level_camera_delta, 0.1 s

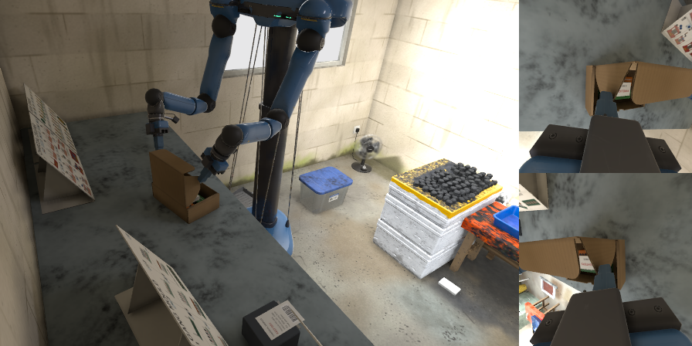R -367 700 1264, 14 87 -47, -75 40 52, 0. L -161 701 1079, -48 87 10, -59 -40 70, 0. Base. Camera 1739, 4 52 85, 100 -8 0

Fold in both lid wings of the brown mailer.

R477500509500500500500 L511500479500500500501 B500500500
